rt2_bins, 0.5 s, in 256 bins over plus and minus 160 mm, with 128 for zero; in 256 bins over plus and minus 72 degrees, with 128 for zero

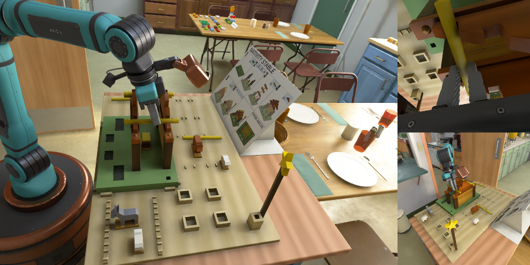R 649 -218 1117, 27 8 -96, -27 96 0, 13. Base. Camera 735 -804 1530, 5 80 -60, 99 4 14

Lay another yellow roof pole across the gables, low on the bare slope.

0 128 128 128 128 128 128 186 128 128 128
